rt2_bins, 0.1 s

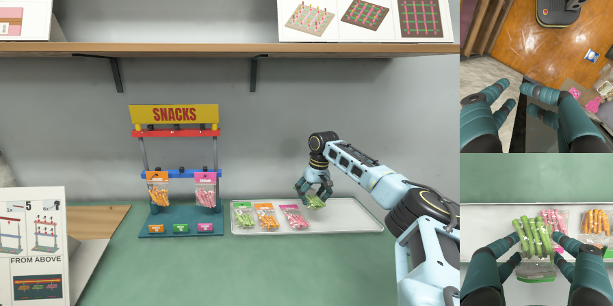R 429 -617 114, 0 -1 -100, 53 85 -1, 44, tips 18 -30 131, 19 31 131, -19 30 131, -19 -30 131. L 301 521 207, -10 -1 -100, -100 1 10, 18, tips 19 -15 116, 19 -49 131, -19 -43 131, -19 -7 118. Base. Head -34 24. Camera 129 -52 548, 76 -51 -41, -56 -83 0

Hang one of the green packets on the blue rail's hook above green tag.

0 133 144 140 119 115 128 163 128 128 128 128 128 128 128 128 128 128 128 128 128 128 128 128 128 128 214 128 128 128 128 128 128 128 128 128 128 128 128 128 128 128 128 128
